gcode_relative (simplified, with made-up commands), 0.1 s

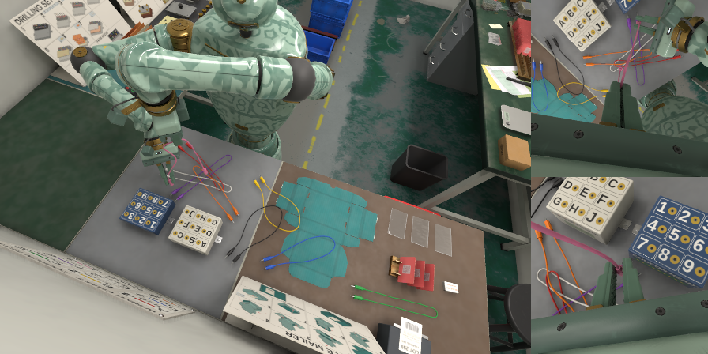R 520 -108 109, 51 41 -76, 65 -76 3, 10. L 497 -18 367, -1 0 -100, -77 -64 1, 2. Base. Camera 762 284 875, -44 -11 -89, -35 93 6

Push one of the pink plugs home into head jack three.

T1 G91 G1 X15.6 Y-13.6 Z3.0 A0.0 B0.2 C-2.8 S0.0
T2 G91 G1 X4.7 Y-5.3 Z-13.3 A0.0 B0.0 C0.0 S0.4
